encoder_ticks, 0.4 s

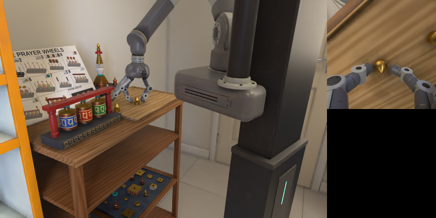R joints 33 47 41 112 -58 44 -45, 563 15 38, 1 5 -100, 34 94 5, 35, tips 0 -31 176, 30 125 157, 0 28 178, -30 122 160. Torso joints 832. Base. Camera -381 669 396, 71 -62 -34, -65 -76 2
2428,2584,2518,3325,1393,2546,1539,35,0,-31,176,30,125,157,0,28,178,-30,122,160,832,0,0,2048

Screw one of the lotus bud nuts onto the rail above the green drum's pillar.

2428,2584,2518,3325,1392,2545,1539,24,0,-24,176,30,125,157,0,21,178,-30,125,157,832,0,0,2048
